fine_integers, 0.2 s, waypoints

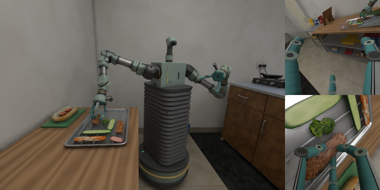R 175 -680 37, 46 -35 -82, 0 -92 40, 32, tips 0 -26 147, 18 10 145, -21 14 146. L 420 71 255, 24 -93 -27, -95 -28 12, 142, tips 0 82 147, 71 -41 147, -71 -41 147. Base. Camera 1025 -805 389, -85 46 -24, 47 88 1
17490,-67983,3738,26644,1343,6488,3187,0,-2570,14675,1781,1038,14496,-2108,1433,14625,42026,7099,25538,16651,-11370,11471,14210,0,8200,14657,7110,-4104,14652,-7110,-4102,14653,0,0,0

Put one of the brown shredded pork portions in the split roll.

17426,-68025,6304,26637,1346,6482,1687,0,-2211,14568,1747,1006,14496,-1943,1051,14530,42046,7091,25529,16644,-11372,11481,14210,0,8202,14656,7111,-4104,14652,-7112,-4103,14652,5,-6,0
